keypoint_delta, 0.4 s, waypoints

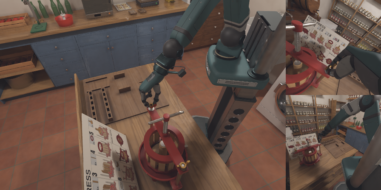R 10 510 445, 7 97 -23, -94 -1 -33, 6, tips 16 32 124, 16 61 125, 6 45 63. Base. Camera 774, -3 71 70, 100 5 0

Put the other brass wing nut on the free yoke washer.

R500503500495501498506501502t502514496i502487495m500499501 B500500500
